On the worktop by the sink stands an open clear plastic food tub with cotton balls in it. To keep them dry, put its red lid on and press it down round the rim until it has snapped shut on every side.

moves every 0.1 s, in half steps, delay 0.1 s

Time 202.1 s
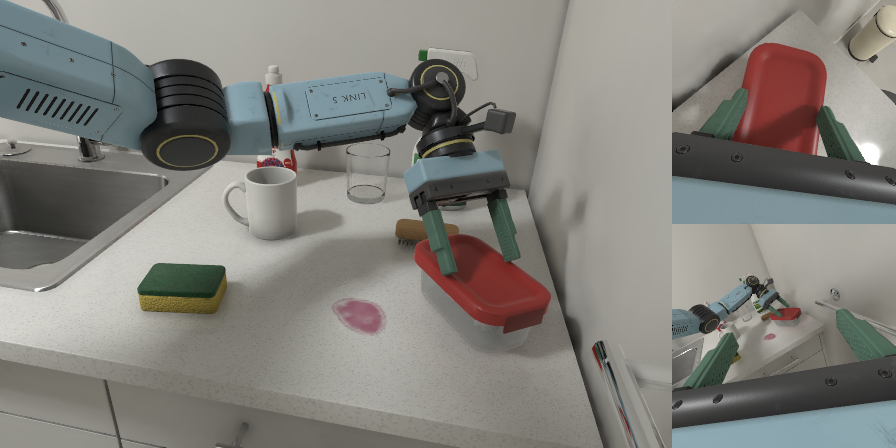C527 R475520256558507581580511442110e399560170 L542579378525576440407501462077e457541391

L500540500
hold
hold
L500516500
L501494496
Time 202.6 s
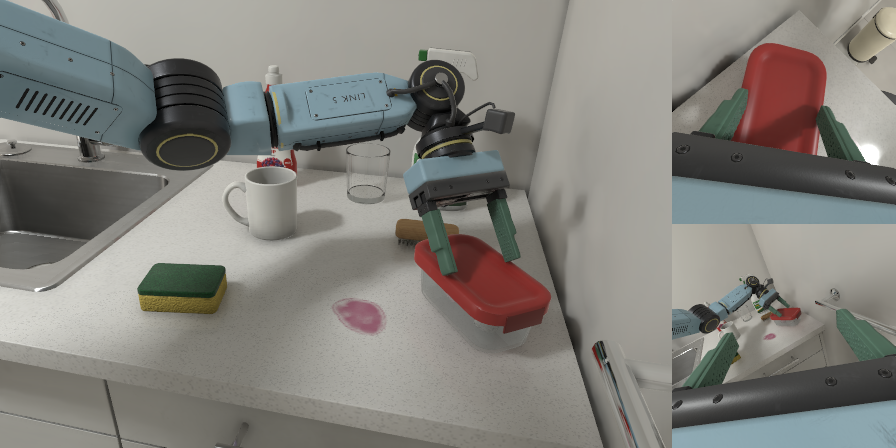C527 R475520256558507581580511442110e399560170 L542579378525576440407501463077e457541391

L509484476e504504491
L517478455
L520488448
L518500453
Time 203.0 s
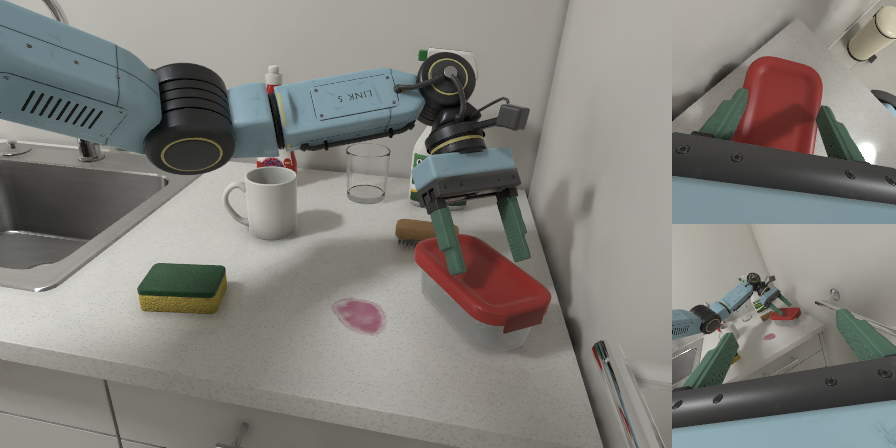C527 R476520257558507581580511442110e399560170 L544577373524577441407500462077e458542389

L513514473
L504526491
L500532500
L499526502
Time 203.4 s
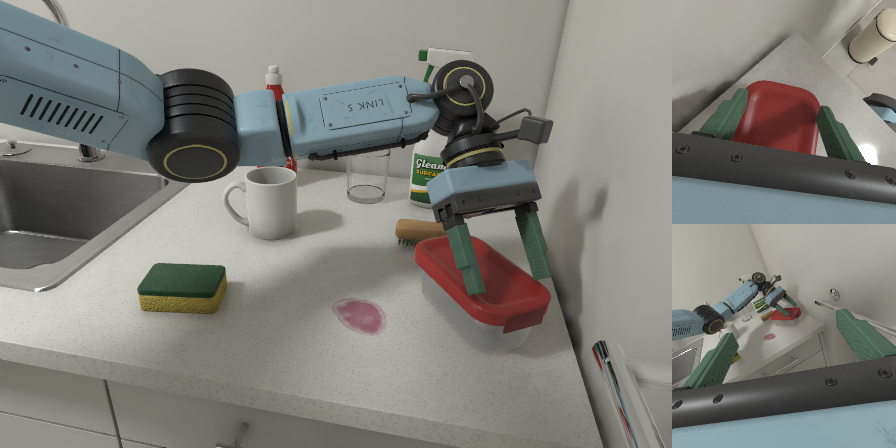C527 R476520257558507581580511442110e399560170 L547579367524577442407501462077e460543386

L499512502
L498494506
L490482526
L480476552
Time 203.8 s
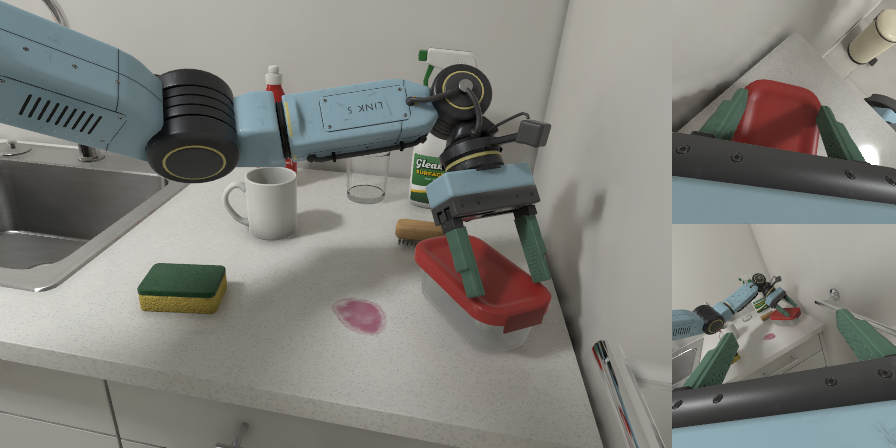C527 R476520257558507581580511442110e399560170 L547579367524577441407500463077e460543386

L469484576
L467494586
L471502575
L478508556
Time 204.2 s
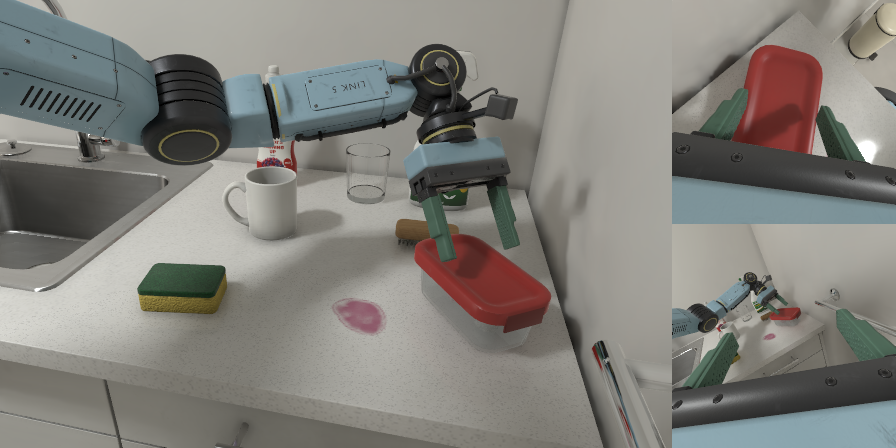C527 R476520257558507581580511442110e399560170 L541576381524577442407500462077e456540393

L487518527
L496526509
L500532500
L500528500
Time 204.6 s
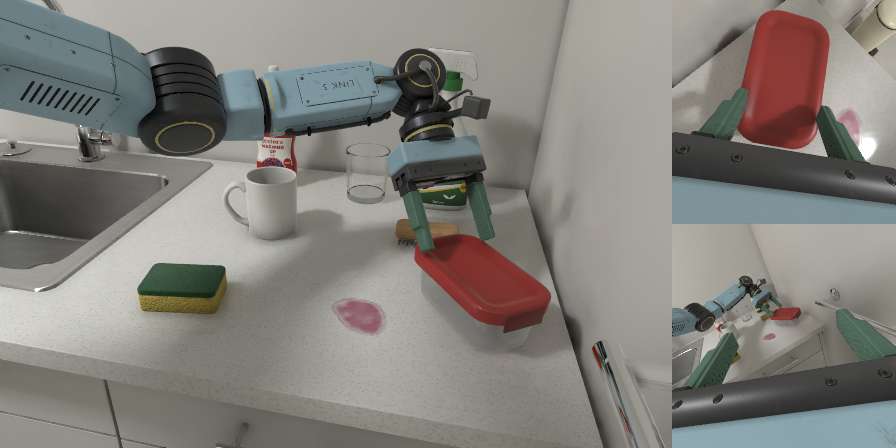C527 R476520257558507581580511442110e399560170 L537579389524577441407500462077e454539395

L500530500
hold
hold
hold
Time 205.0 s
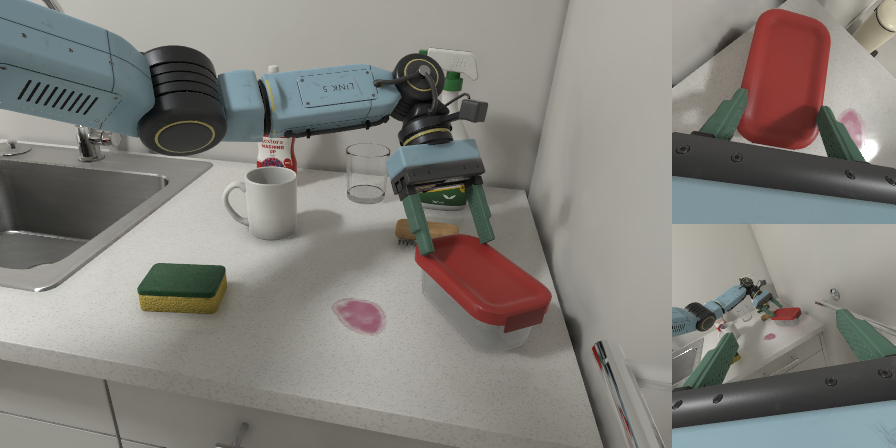C527 R475520256558507581580511442110e399560170 L538580389525576440407501463077e455538395

L500526500
L498500499e494510500
L494470498504500501512
L478436491
